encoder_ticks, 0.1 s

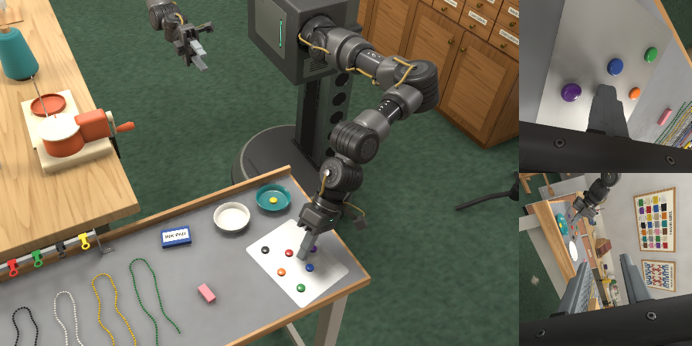R joints 105 15 -110 112 19 -5 -173, 441 176 192, -2 100 0, 0 0 100, 35. L joints 12 105 -23 85 -47 5 20, 451 766 15, 53 21 -82, 76 31 57, 0. Torso joints 496. Camera 831 1289 946, -32 -62 -72, -89 46 0
3240,2218,800,3319,2267,1996,85,35,2185,3246,1788,3018,1514,2110,2278,0,496

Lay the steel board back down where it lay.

3239,2217,800,3316,2266,1999,86,35,1963,3232,2010,2956,1506,2114,2274,0,496
